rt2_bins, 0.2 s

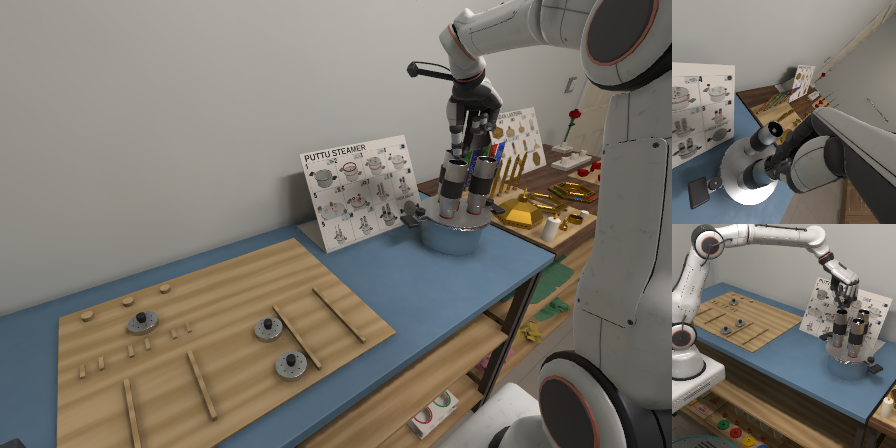R 575 -416 310, -7 -5 -100, 35 -94 2, 0, tips 22 56 176, 33 72 178, 9 72 178, -14 58 87, -30 57 78. Base. Camera 79 341 571, 70 -51 -50, -58 -82 2

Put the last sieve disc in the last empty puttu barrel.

0 129 128 119 128 128 128 255 128 128 128 128 128 128 128 128 128 128 128 128 128 128 128 128 128 128
